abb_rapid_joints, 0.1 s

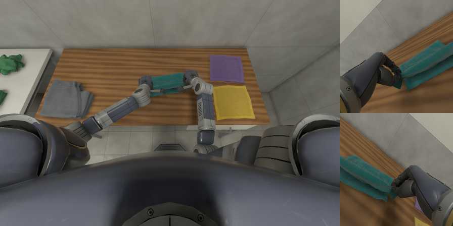R joints -60 14 63 84 10 -39 -23, 559 -98 952, 28 13 -95, 94 18 30, 0, tips 15 38 125, 21 52 126, 4 52 125, -12 47 121, -28 49 109. L joints 54 35 -107 91 -18 -55 79, 525 120 951, 30 -3 -95, -95 -11 -29, 0, tips 15 -35 124, 21 -51 126, 8 -50 126, -13 -47 121, -28 -49 110. Torso joints 765. Base. Head 0 69. Camera 89 1 1600, 36 0 -93, 0 -100 0
T_ROB_R: MoveAbsJ [-60.4,13.9,62.9,84.0,9.9,-38.7,-22.8], vmax, fine, tool0;
T_ROB_R: g_MoveTo 0.0;
T_ROB_R: Set_thumb [14.8,38.3,124.6];
T_ROB_R: Set_index [20.9,52.2,126.2];
T_ROB_R: Set_middle [4.2,51.6,125.2];
T_ROB_R: Set_ring [-12.3,46.8,121.5];
T_ROB_R: Set_little [-27.8,48.8,109.3];
T_ROB_L: MoveAbsJ [54.3,35.3,-106.8,91.1,-18.3,-55.2,79.0], vmax, fine, tool0;
T_ROB_L: g_MoveTo 0.0;
T_ROB_L: Set_thumb [15.5,-35.4,124.5];
T_ROB_L: Set_index [21.4,-51.1,125.9];
T_ROB_L: Set_middle [7.8,-49.8,126.1];
T_ROB_L: Set_ring [-12.7,-46.9,121.3];
T_ROB_L: Set_little [-27.6,-49.3,109.6];
Set_torso [765.2];
Set_base [0.0,0.0,0.0];
Set_head [-0.1,68.8];

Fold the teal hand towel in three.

T_ROB_R: MoveAbsJ [-63.7,10.3,63.5,84.2,9.0,-38.5,-18.4], vmax, fine, tool0;
T_ROB_R: Set_thumb [19.3,71.9,107.4];
T_ROB_R: Set_index [18.5,31.7,116.8];
T_ROB_R: Set_middle [4.7,43.0,120.3];
T_ROB_R: Set_ring [-12.3,46.7,121.3];
T_ROB_R: Set_little [-27.8,49.5,109.2];
T_ROB_L: MoveAbsJ [56.8,33.6,-110.1,90.8,-19.0,-55.0,79.5], vmax, fine, tool0;
T_ROB_L: Set_thumb [19.3,-69.7,108.4];
T_ROB_L: Set_index [18.8,-29.5,115.6];
T_ROB_L: Set_middle [5.3,-39.3,120.5];
T_ROB_L: Set_ring [-12.6,-47.6,121.2];
T_ROB_L: Set_little [-27.5,-49.2,109.6];
Set_base [0.1,0.2,0.0];
Set_head [0.0,68.7];
